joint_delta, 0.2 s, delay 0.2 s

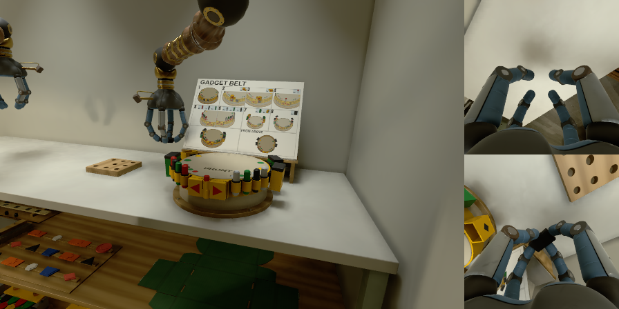R joints 35 57 -95 81 58 -81 37, 701 -133 124, -1 0 -100, 98 22 -1, 26, tips 0 -21 178, 33 0 178, 0 25 178, -35 1 178. L joints 12 27 20 90 -10 -116 56, 640 519 216, 0 0 -100, 0 -100 0, 50, tips 0 35 179, 34 0 178, 0 -35 179, -35 0 179. Torso joints 613. Base. Camera -138 -578 303, 95 21 -25, 23 -97 4

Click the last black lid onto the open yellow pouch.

R585531447591523486345485t500515492i480499491m499480489r520498491 L500500500500500500500501t500500500i500500500m500500500r500500500 B500500500
